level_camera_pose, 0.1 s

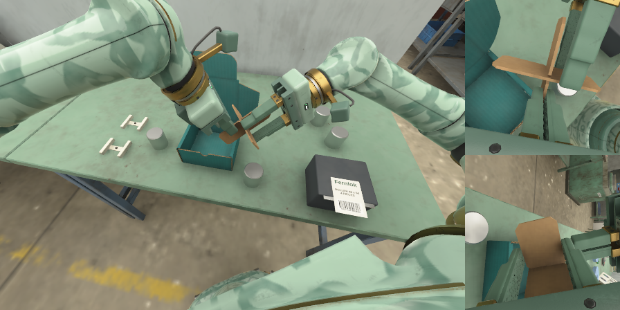R 42 261 253, -82 50 -29, -47 -87 -16, 45. L -5 260 259, 47 87 17, 34 0 -94, 2. Base. Head -20 54. Camera 421, 0 81 59, 100 0 0
R511565313418550471453413484045 L499565315547587517534500406002 B500500500 E500500

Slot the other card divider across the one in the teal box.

R511565313419550471452414484039 L499565315547586517535500406000 B500535448
